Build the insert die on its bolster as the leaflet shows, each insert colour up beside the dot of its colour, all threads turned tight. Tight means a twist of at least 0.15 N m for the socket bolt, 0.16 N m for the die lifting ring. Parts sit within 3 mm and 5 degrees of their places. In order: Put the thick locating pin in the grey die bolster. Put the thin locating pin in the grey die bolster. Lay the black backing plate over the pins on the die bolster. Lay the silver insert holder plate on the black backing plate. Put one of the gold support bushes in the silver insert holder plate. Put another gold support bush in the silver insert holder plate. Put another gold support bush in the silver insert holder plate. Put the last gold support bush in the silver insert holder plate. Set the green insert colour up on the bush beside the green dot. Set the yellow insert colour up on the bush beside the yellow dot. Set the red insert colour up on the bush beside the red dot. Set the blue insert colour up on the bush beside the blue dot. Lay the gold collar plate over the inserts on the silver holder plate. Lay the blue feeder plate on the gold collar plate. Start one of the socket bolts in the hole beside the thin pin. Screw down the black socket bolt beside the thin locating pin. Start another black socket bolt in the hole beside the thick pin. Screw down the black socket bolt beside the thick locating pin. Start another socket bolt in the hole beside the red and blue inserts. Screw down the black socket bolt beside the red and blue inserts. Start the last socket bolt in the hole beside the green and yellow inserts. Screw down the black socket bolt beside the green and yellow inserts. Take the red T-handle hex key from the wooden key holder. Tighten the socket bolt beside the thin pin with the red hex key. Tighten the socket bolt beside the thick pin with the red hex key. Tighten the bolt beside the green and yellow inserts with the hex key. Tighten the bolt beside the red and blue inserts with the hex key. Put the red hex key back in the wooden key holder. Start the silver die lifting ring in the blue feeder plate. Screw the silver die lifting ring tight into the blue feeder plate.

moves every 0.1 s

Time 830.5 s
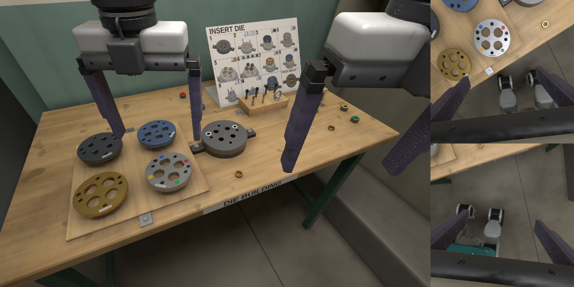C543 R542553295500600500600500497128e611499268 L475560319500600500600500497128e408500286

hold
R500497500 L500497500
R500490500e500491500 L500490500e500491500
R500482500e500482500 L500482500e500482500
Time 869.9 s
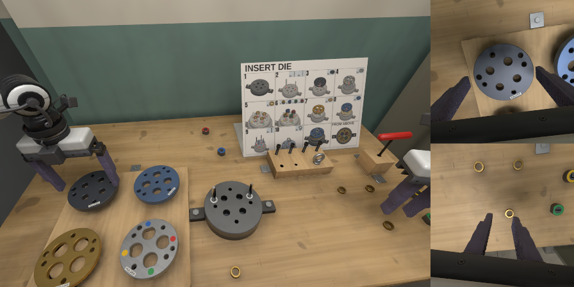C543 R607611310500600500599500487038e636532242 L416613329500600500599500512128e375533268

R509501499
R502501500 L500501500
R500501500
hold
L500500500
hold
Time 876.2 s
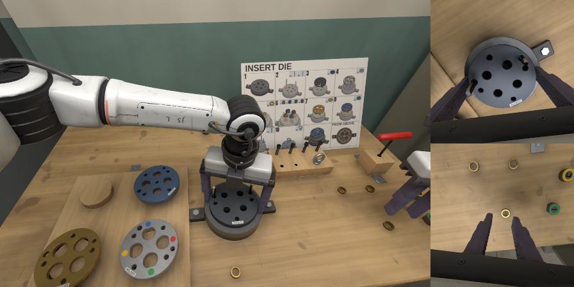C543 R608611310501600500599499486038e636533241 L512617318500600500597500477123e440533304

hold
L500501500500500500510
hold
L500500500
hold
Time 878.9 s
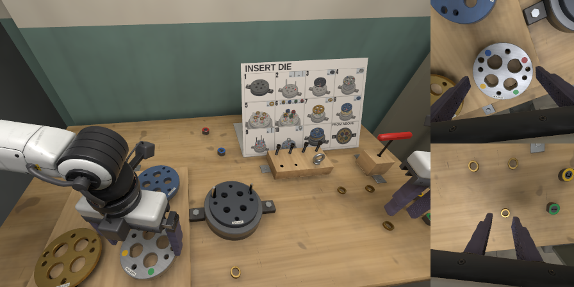C543 R608611310501600500599499486038e636533241 L464613292500600500599500486128e391528286

hold
hold
L501506501
L502512501
L501514501
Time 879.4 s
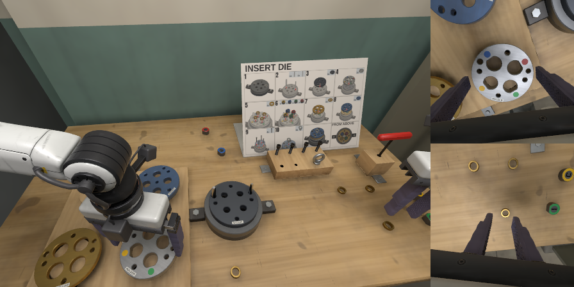C543 R608611310501600500599499486038e636533241 L464616292500600499599500486128e392529287

L500512500501500500460
L500508500500500500460
L500503500500500500460
L500501500500500500460
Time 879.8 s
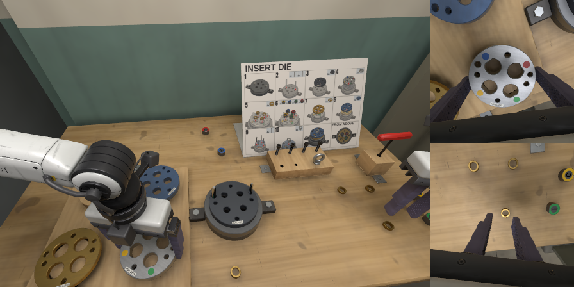C543 R608611310501600500599499486038e636533241 L464619292500600500599500486123e392531287

L500500500500500500490
L500500500500500500490
L500500500500500500490
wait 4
L500491500
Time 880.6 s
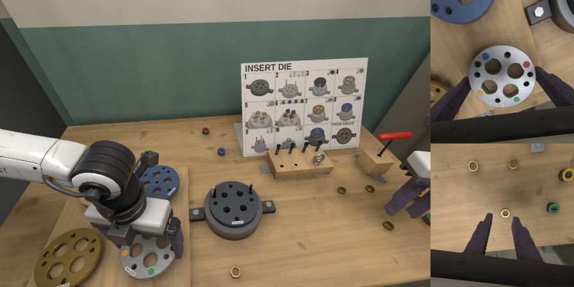C543 R608611310501600500599499486038e636533241 L464619292500600500599500486123e392531287

L502480501500499500500
L512462507501496499500
L522448512501493500500
L536451520501488500500e533473516
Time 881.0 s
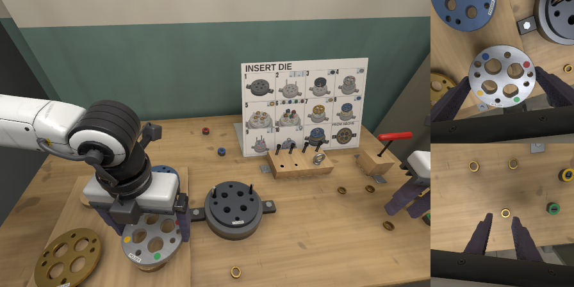C543 R609611310501600500599499486038e636533241 L471603296500600500600500494123e396525288

L548464525500483500500e544476521
L554480529500480500500e551485522
L556490530501480499500e554495520
L555496530501480499500e554500516
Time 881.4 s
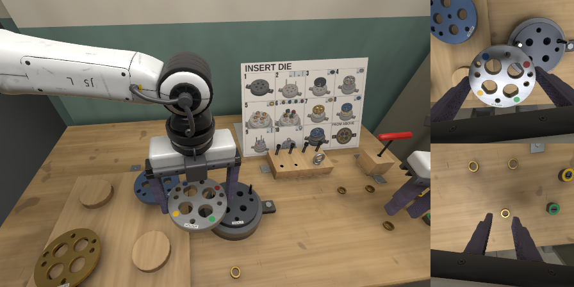C543 R608611310501600500599499486038e636533241 L494597308499600499597501524123e418518298

L553497529501481499500e552500511
L543500524502484499500
L531503517502489499500
L516507509501494499500
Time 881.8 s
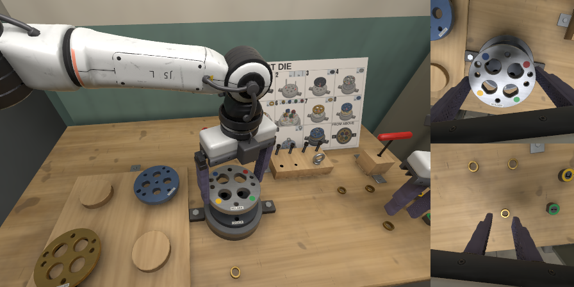C543 R608611310501600500599499486038e636533241 L511598317500600500590500544123e437520302

L506509504
L500506502
L499500501500500500500
hold
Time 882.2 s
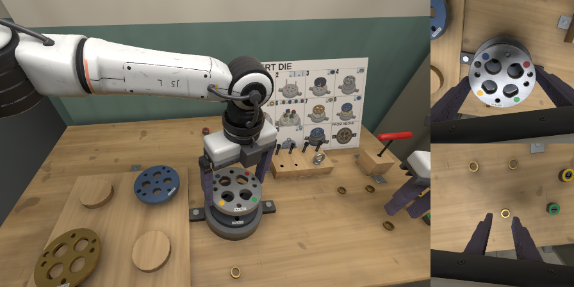C543 R608611310501600500599499486038e636533241 L511601318500600500589500545123e439522302

hold
L500497499
hold
L500498500
L500501500500499500500
L500507500
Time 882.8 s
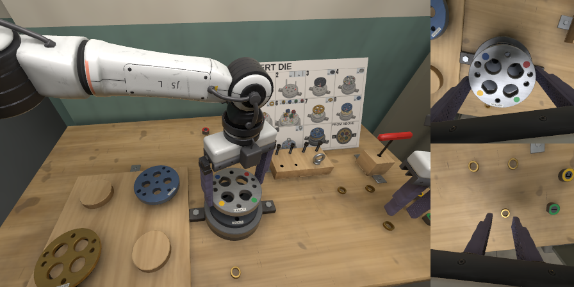C543 R608611310501600500599499486038e636533241 L512602318500600500589500545123e439523302

L500511499
L500514499
L500514499
L500512499
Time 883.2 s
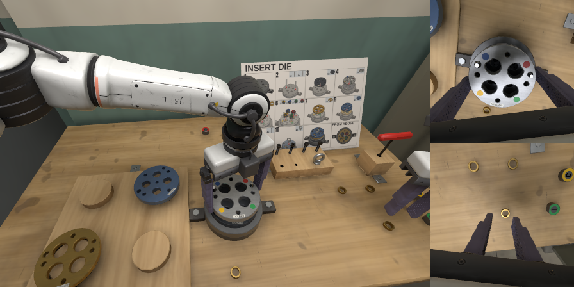C543 R608611310501600500599499486038e636533241 L512610318500600500589500545123e440526303

L500508500
L500503500
L500499500
hold
hold
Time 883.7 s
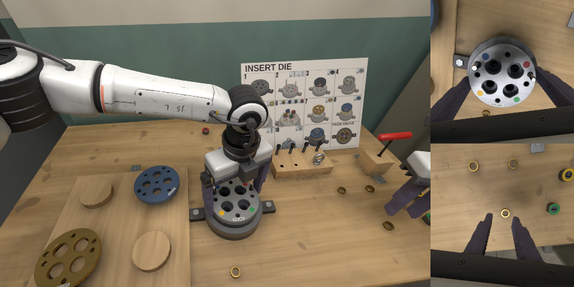C543 R608611310501600500599499486038e636533241 L512613318500600500589500545123e440528303

L500501499501500500510
hold
L500500499
L500500500
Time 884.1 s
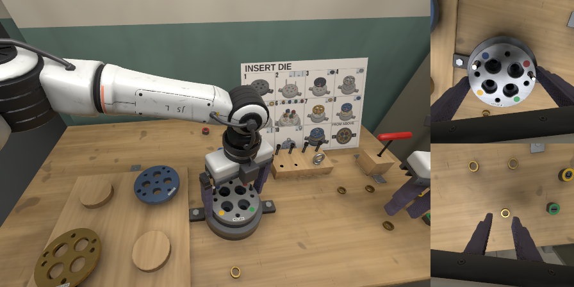C543 R608611310501600500599499486038e636533241 L512613318500600500589500545128e440528303

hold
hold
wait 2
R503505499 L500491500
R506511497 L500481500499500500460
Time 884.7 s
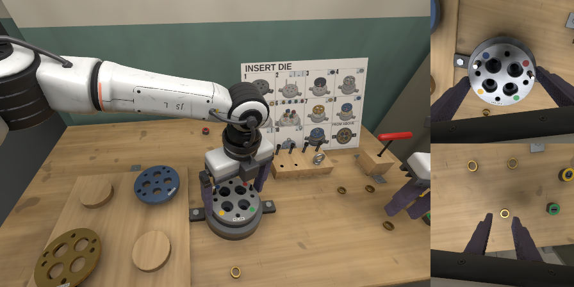C543 R609613310501600500599499486038e636533241 L512610318500600500589500545128e440527303

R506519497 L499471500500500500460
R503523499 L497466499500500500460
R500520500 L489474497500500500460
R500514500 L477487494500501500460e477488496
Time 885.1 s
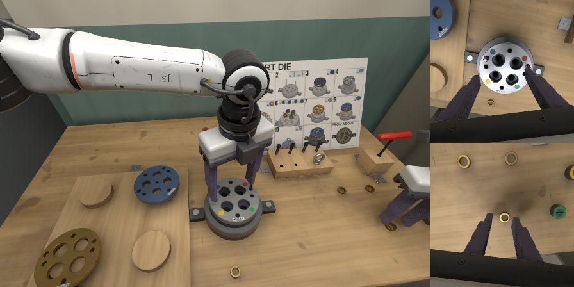C543 R610621309500600500599500486038e636534241 L508598317500600501589499545076e436521302

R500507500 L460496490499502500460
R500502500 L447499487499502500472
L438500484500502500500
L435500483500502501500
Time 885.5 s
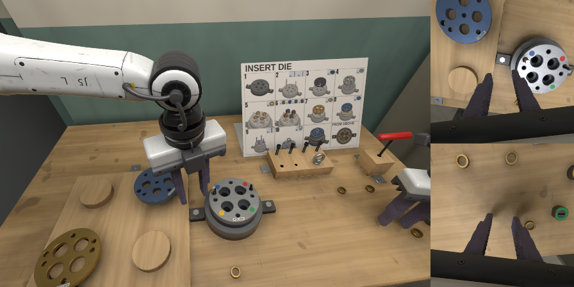C543 R610622309500600500599500486038e636535241 L485598311501600501591499542038e415519297

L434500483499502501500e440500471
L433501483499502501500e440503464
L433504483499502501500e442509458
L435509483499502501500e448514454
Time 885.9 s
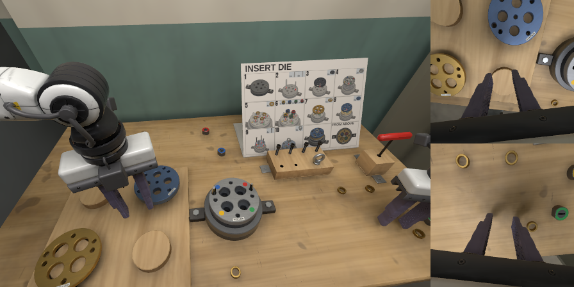C543 R610623309500600500599500486038e636535241 L456599303501600500592499540038e388521281

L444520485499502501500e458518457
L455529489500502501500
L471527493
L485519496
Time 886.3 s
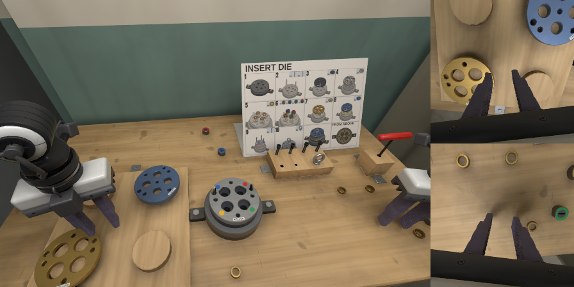C543 R610622309500600500599500486038e636535241 L440609299501600500593499538038e374529265

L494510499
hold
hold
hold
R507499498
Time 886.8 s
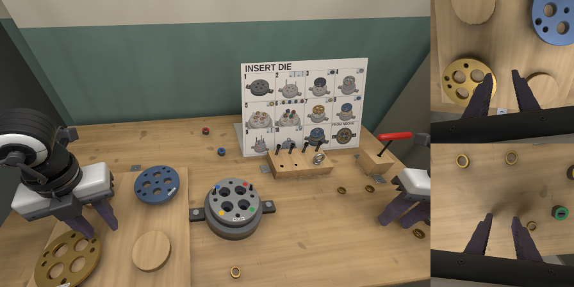C543 R610622309501600500599499486038e636535241 L438611299500600500593500538038e373530264

R515499495500500501500
R527499492 L500500500
R534500489
R530501490
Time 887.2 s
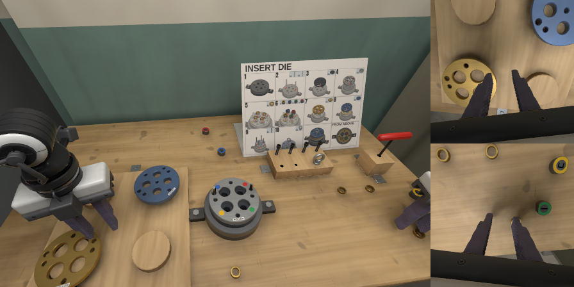C543 R621622306499600500599501486038e637537235 L438611299500600500593500538038e373530264

R520501494
R510500497
R503500499
hold
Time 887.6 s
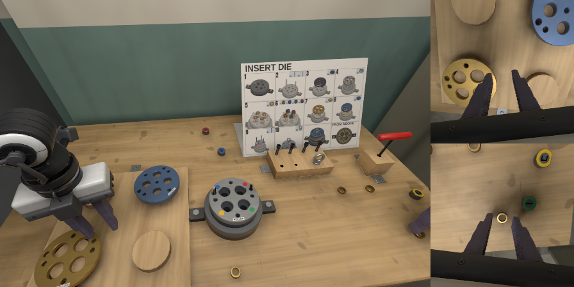C543 R626622304499600500599501486038e638537232 L438611299500600500593500538038e373530264

hold
R500504500
R500508500
R500510500
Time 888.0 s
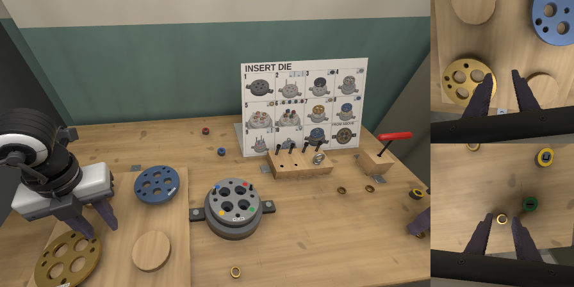C543 R626625304500600500599500486038e638537232 L438611299500600500593500538038e373530264

R500509500500500500462
R500506501
hold
hold
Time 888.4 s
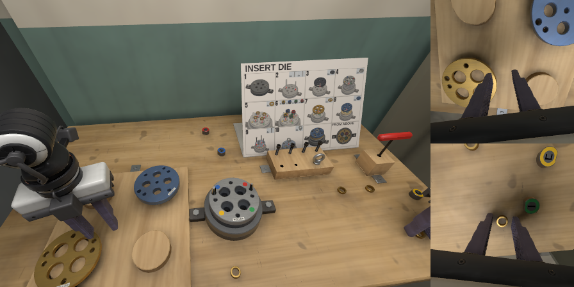C543 R626627304500600500599500486026e638537233 L438611299500600500593500538038e373530264

hold
hold
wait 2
R500492500
R497482500
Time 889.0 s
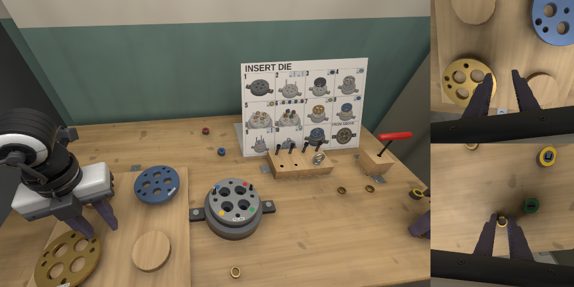C543 R626625304500600500599500486021e638537233 L438611299500600500593500538038e373530264

R487468501
R476459502
R460458504
R446465505
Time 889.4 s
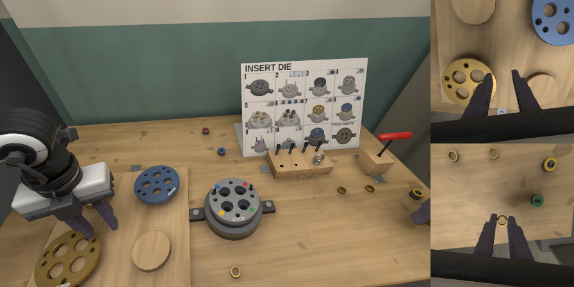C543 R616609305500600501599500486021e638536233 L438611299500600500593500538038e373530264

R438479505499500500500e494485529
R435492506e491483536
R434498507e486483542
R434500506e483485543
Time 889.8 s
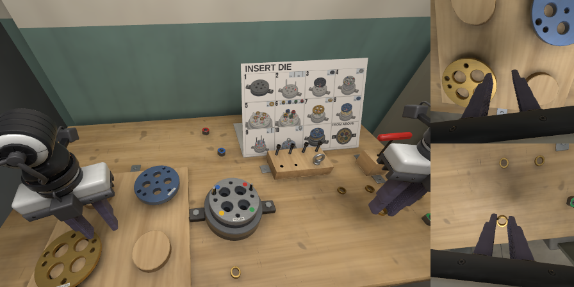C543 R588604308501600500599499486021e633529249 L438611299500600500593500538038e373530264

R433500506e477487547
R433501506e472488548
R433501507e466488548
R433500507e460489547
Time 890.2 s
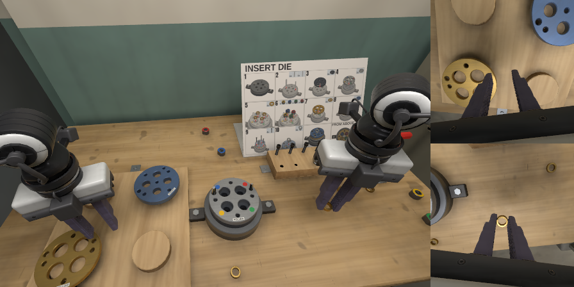C543 R559604310501600500599499486021e621523270 L438611299500600500593500538038e373530264

R433500507e454492545
R434500507e452495540
R438500506e451497534
R444500506e454499527
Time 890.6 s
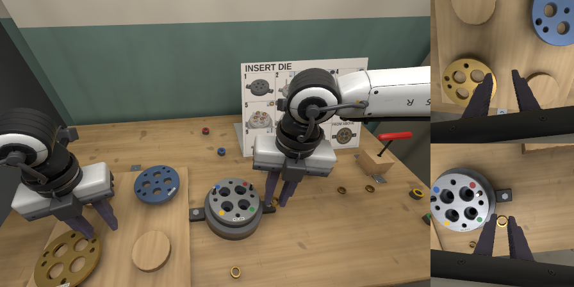C543 R531604312501600499599499486021e599520288 L438611299500600500593500538038e373530264

R458505504e464503519
R472509503e476505512
R486511502
R496513501
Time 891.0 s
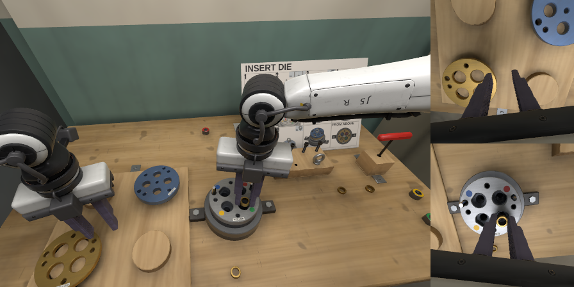C543 R517607314500600500599500486021e587521294 L438611299500600500593500538038e373530264

R500509501
R501503500
hold
hold
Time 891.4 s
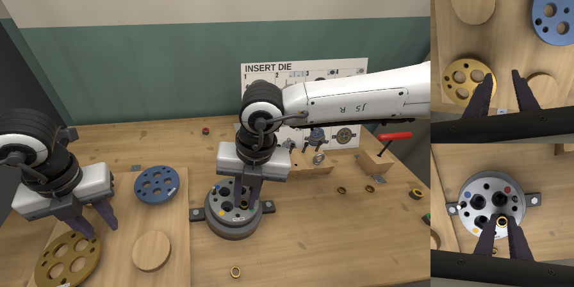C543 R517609314500600500599500486021e587523294 L438611299500600500593500538038e373530264

hold
R500500500500500500510
R500499500500500500509
hold
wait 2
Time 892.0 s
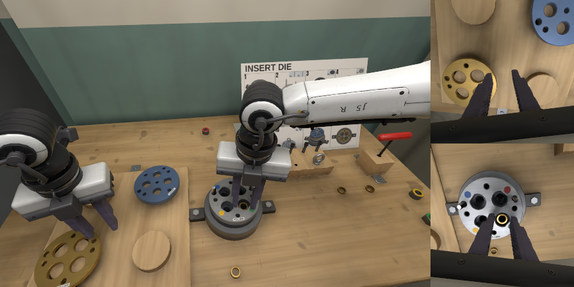C543 R517609314500600500599500486030e587523294 L438611299500600500593500538038e373530264

hold
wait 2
R500493499500500500508
R499487496
R497489484
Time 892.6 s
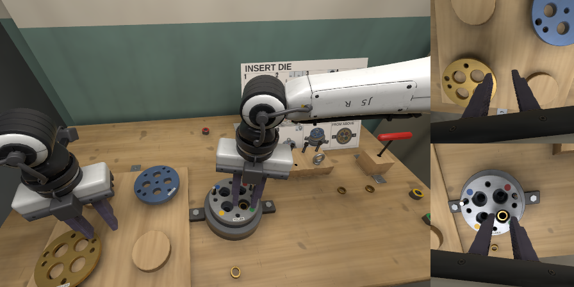C543 R517606312500600500599500486030e588521294 L438611299500600500593500538038e373530264

R495496471
R491507455
R489517445e489500504
R490530448e483506507
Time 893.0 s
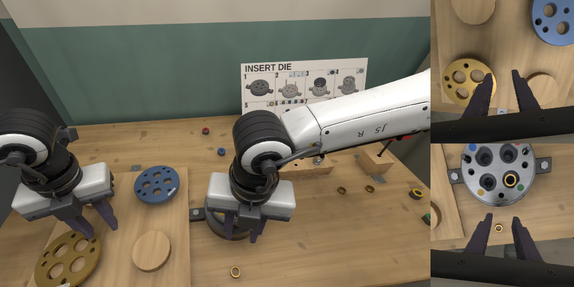C543 R513610292500600501599500486038e586520294 L438611299500600500593500538038e373530264

R493537459e481515509
R496531475
R498520489
R499510497
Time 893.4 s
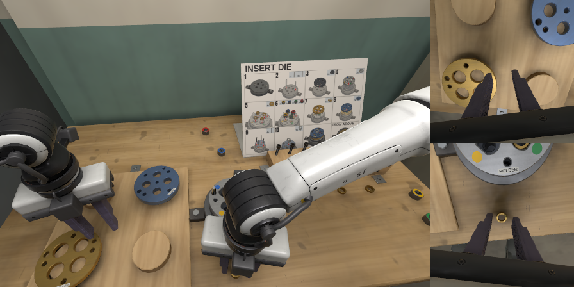C543 R512622282500600500599500486038e580526297 L438611299500600500593500538038e373530264

hold
R500500500
R500500500
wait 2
R500504500
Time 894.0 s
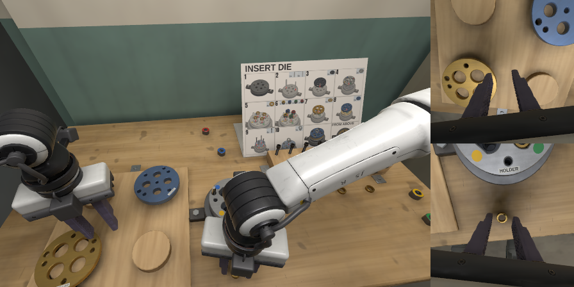C543 R511623283500600500599500486038e580527297 L438611299500600500593500538038e373530264

R500508500
R500509500
R500508500500500500462
R500506500
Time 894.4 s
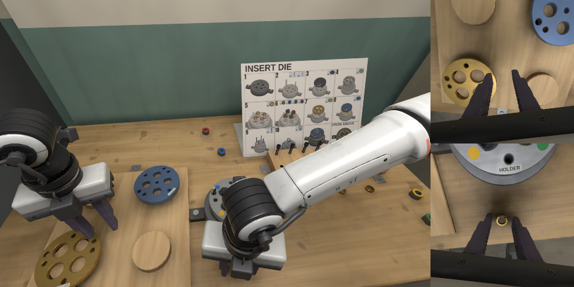C543 R512626282500600500599500486038e579529298 L438611299500600500593500538038e373530264

hold
hold
R499500500
hold
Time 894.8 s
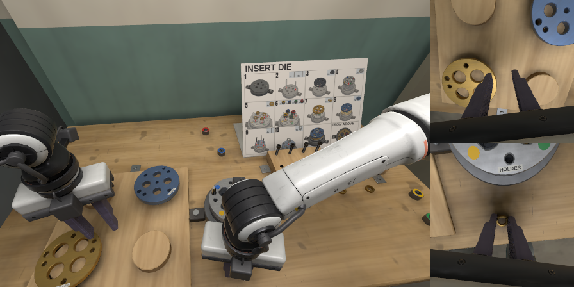C543 R511627283500600500599500486021e579529298 L438611299500600500593500538038e373530264

R500500500
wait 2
R500493500
R500484502
R499472510
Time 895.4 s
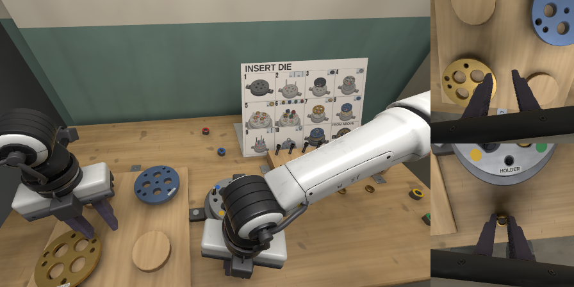C543 R511623283500600500599500486021e579527298 L438611299500600500593500538038e373530264

R498463519
R495461533
R494465545
R494477548
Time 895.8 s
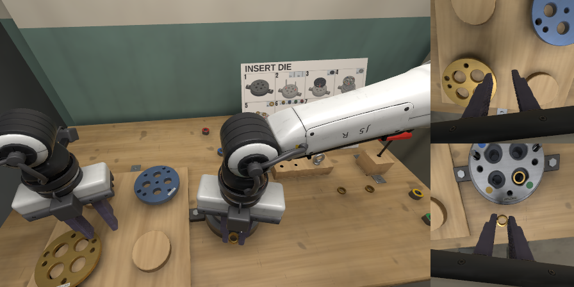C543 R509607297500600499599500486021e582520296 L438611299500600500593500538038e373530264

R494489545
R496500534e490502503
R497507522
R499511511
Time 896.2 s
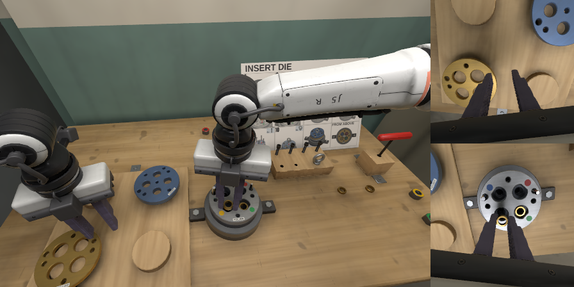C543 R507606311500600499599500486021e579521297 L438611299500600500593500538038e373530264

R500511503
R500508500
hold
hold
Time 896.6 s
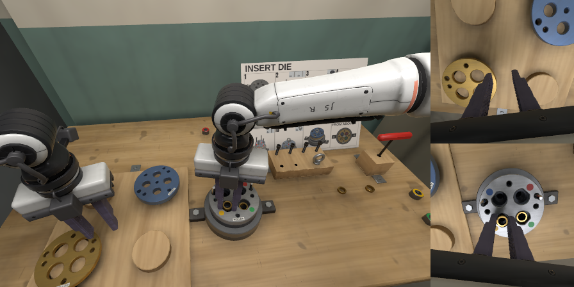C543 R507609312500600500599500486021e578523297 L438611299500600500593500538038e373530264

hold
R500499500500500500510
R500499500500500500509
hold
hold
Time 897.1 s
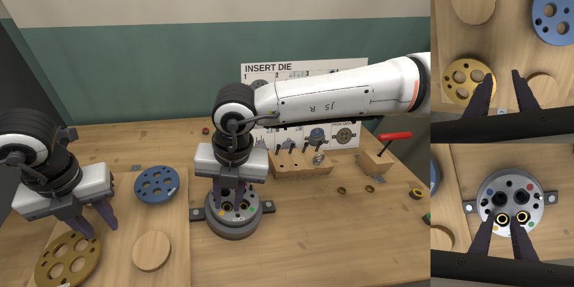C543 R507609312500600500599500486031e578523297 L438611299500600500593500538038e373530264

hold
hold
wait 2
R501492500500500500508
R503484501
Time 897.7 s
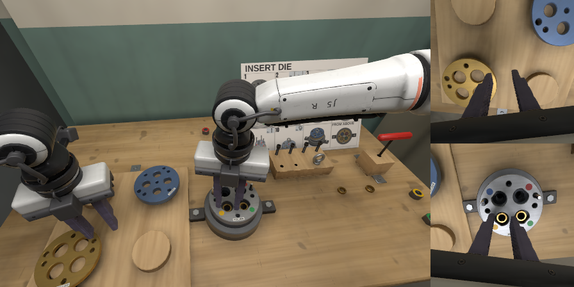C543 R508607312500600500599500486030e579522297 L438611299500600500593500538038e373530264

R512478503
R523478506
R538488510
R550501513
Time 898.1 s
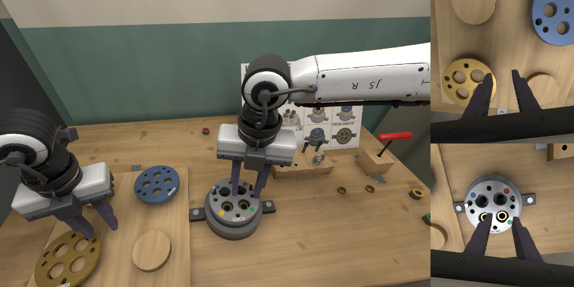C543 R520600316500600500599500486038e588519293 L438611299500600500593500538038e373530264

R557510515e542506481
R560515516e540508479
R561518516e537511478
R561522516e533514478
